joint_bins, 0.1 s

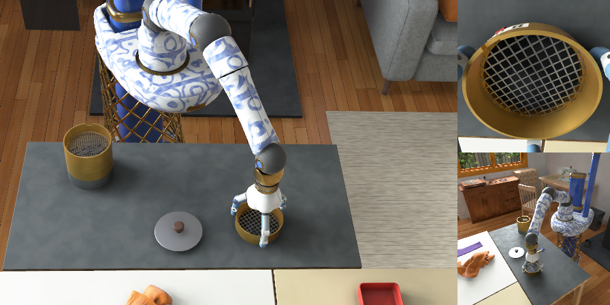R joints 1 57 9 73 -11 50 -29, 635 41 24, 1 -1 -100, 76 65 0, 121, tips 0 -71 147, 59 34 147, -58 33 146. Torso joints 541. Base. Camera 1459 -555 1441, -57 33 -75, 43 90 7

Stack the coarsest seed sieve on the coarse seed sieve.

128 128 128 128 128 128 128 186 128 130 128 128 127 128 128 128 128 128 128 128 128
